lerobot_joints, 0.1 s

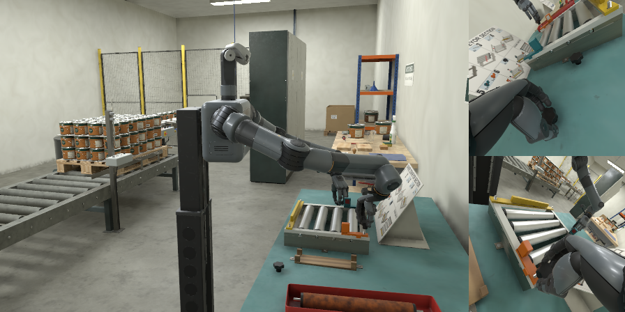R joints 59 39 -59 60 109 -79 -89, 606 -155 134, 0 0 -100, -37 93 0, 30, tips 17 23 123, 26 69 125, 6 69 125, -14 43 57. L joints 31 54 -36 55 106 -63 -84, 559 422 34, 0 0 -100, -41 91 0, 39, tips 17 -19 123, 26 -74 125, 6 -74 124, -13 -40 67. Torso joints 810. Base. Camera 354 -1618 666, -17 97 -19, 99 17 -1
{"right_j1.pos": 58.9, "right_j2.pos": 39.1, "right_j3.pos": -58.5, "right_j4.pos": 60.3, "right_j5.pos": 108.6, "right_j6.pos": -79.1, "right_j7.pos": -88.6, "right_grip.pos": 31, "right_thumb_x.pos": 16.6, "right_thumb_y.pos": 22.9, "right_thumb_z.pos": 123.4, "right_index_x.pos": 25.5, "right_index_y.pos": 69.2, "right_index_z.pos": 125.0, "right_middle_x.pos": 5.6, "right_middle_y.pos": 69.0, "right_middle_z.pos": 124.6, "right_ring_x.pos": -13.6, "right_ring_y.pos": 43.0, "right_ring_z.pos": 56.5, "left_j1.pos": 31.1, "left_j2.pos": 54.3, "left_j3.pos": -36.3, "left_j4.pos": 55.0, "left_j5.pos": 106.5, "left_j6.pos": -63.4, "left_j7.pos": -84.1, "left_grip.pos": 40, "left_thumb_x.pos": 17.1, "left_thumb_y.pos": -18.6, "left_thumb_z.pos": 123.4, "left_index_x.pos": 26.0, "left_index_y.pos": -73.7, "left_index_z.pos": 124.7, "left_middle_x.pos": 5.6, "left_middle_y.pos": -74.0, "left_middle_z.pos": 124.4, "left_ring_x.pos": -13.1, "left_ring_y.pos": -40.0, "left_ring_z.pos": 66.6, "t1.pos": 810.2, "forward.pos": 0.0, "left.pos": 0.0, "turn_left.pos": 0.0}

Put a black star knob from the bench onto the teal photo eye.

{"right_j1.pos": 58.8, "right_j2.pos": 39.2, "right_j3.pos": -58.5, "right_j4.pos": 60.4, "right_j5.pos": 108.6, "right_j6.pos": -79.1, "right_j7.pos": -88.6, "right_grip.pos": 16, "right_thumb_x.pos": 18.1, "right_thumb_y.pos": 36.9, "right_thumb_z.pos": 120.4, "right_index_x.pos": 24.5, "right_index_y.pos": 60.7, "right_index_z.pos": 123.0, "right_middle_x.pos": 5.6, "right_middle_y.pos": 62.5, "right_middle_z.pos": 122.6, "right_ring_x.pos": -13.4, "right_ring_y.pos": 42.8, "right_ring_z.pos": 57.0, "left_j1.pos": 31.2, "left_j2.pos": 53.9, "left_j3.pos": -36.4, "left_j4.pos": 54.4, "left_j5.pos": 106.3, "left_j6.pos": -63.2, "left_j7.pos": -84.5, "left_grip.pos": 33, "left_thumb_x.pos": 17.0, "left_thumb_y.pos": -21.9, "left_thumb_z.pos": 123.4, "left_index_x.pos": 25.5, "left_index_y.pos": -69.8, "left_index_z.pos": 124.6, "left_middle_x.pos": 5.6, "left_middle_y.pos": -69.8, "left_middle_z.pos": 124.3, "left_ring_x.pos": -13.1, "left_ring_y.pos": -40.0, "left_ring_z.pos": 66.7, "t1.pos": 810.2, "forward.pos": 0.0, "left.pos": 0.0, "turn_left.pos": 0.0}
